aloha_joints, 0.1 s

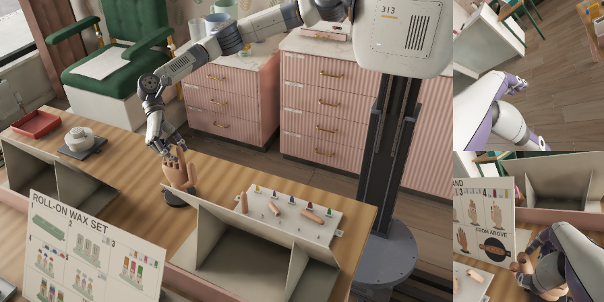R joints 44 63 -44 52 127 -64 -21, 584 -486 194, -5 70 -71, 100 3 -4, 19, tips 15 23 124, 15 71 126, 7 44 73, -10 41 63, -22 39 58. L joints 119 63 -93 132 -103 96 -95, 450 250 430, 0 0 -100, -94 -34 0, 96, tips 15 12 123, 21 -106 124, 4 -106 125, -13 -107 122, -28 -104 102. Torso joints 851. Base. Camera 1269 137 913, -65 -43 -62, -50 86 -8
[2.072, 1.098, -1.627, 2.297, -1.790, 1.684, -1.654, 1.00, 0.015, 0.012, 0.123, 0.021, -0.106, 0.124, 0.004, -0.106, 0.125, -0.013, -0.107, 0.122, -0.028, -0.104, 0.102, 0.767, 1.103, -0.765, 0.909, 2.213, -1.114, -0.363, 0.19, 0.015, 0.023, 0.124, 0.015, 0.071, 0.126, 0.007, 0.044, 0.073, -0.010, 0.041, 0.063, -0.022, 0.039, 0.058, 0.851, 0.000, 0.000, 0.000]

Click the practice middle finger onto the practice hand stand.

[2.072, 1.102, -1.627, 2.299, -1.790, 1.683, -1.655, 1.00, 0.015, 0.012, 0.123, 0.021, -0.106, 0.124, 0.004, -0.106, 0.125, -0.013, -0.107, 0.122, -0.028, -0.104, 0.102, 0.774, 1.198, -0.793, 1.158, 2.110, -1.013, -0.205, 0.19, 0.015, 0.024, 0.124, 0.016, 0.070, 0.126, 0.007, 0.044, 0.074, -0.010, 0.041, 0.065, -0.021, 0.039, 0.058, 0.851, 0.000, 0.000, 0.000]
